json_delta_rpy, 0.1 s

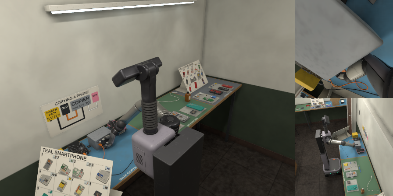R 561 -20 45, 23 97 -6, -7 -4 -100, 28, tips 12 20 104, 20 64 105, 5 57 105, -8 34 53. Base. Camera -450 508 917, 63 -64 -44, -72 -69 -5

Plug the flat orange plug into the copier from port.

{"arm": {"grip": 0.37, "index": {"index_x": -0.1, "index_y": -1.5, "index_z": 0.1}}}
